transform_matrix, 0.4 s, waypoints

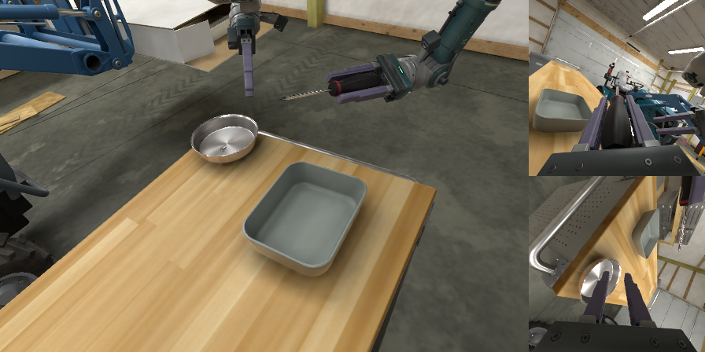R 157 44 1064, 43 65 -63, 22 60 77, 27. L 72 230 1105, 98 -10 18, -18 -85 50, 34. Camera 419 609 1395, -30 -66 -69, -84 53 -14
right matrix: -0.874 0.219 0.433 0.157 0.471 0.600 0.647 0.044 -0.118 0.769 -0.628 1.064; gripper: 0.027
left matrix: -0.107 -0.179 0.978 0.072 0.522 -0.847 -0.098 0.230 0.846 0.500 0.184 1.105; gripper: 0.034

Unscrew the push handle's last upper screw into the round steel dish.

right matrix: -0.543 0.810 0.220 0.166 0.578 0.171 0.798 0.056 0.609 0.561 -0.561 1.040
left matrix: -0.152 0.150 0.977 -0.026 0.399 -0.895 0.200 0.275 0.904 0.420 0.076 1.087; gripper: 0.000
